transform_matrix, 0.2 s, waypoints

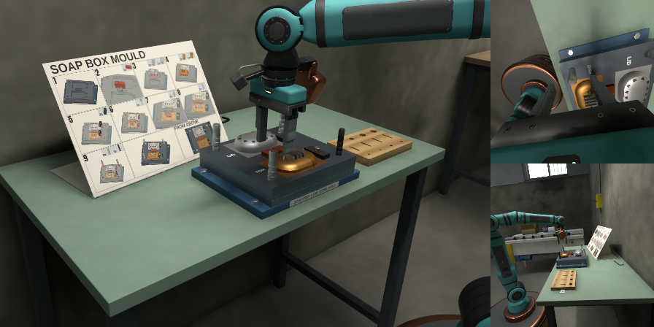R 492 243 971, 0 0 -100, 100 -10 0, 65. Camera -72 929 1332, 62 -66 -42, -72 -69 3
matrix: 0.100 0.995 0.002 0.492 0.995 -0.100 -0.002 0.243 -0.002 0.003 -1.000 0.971; gripper: 0.065

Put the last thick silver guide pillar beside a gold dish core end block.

matrix: 0.101 0.995 -0.002 0.492 0.995 -0.101 0.000 0.243 0.000 -0.002 -1.000 1.041; gripper: 0.101
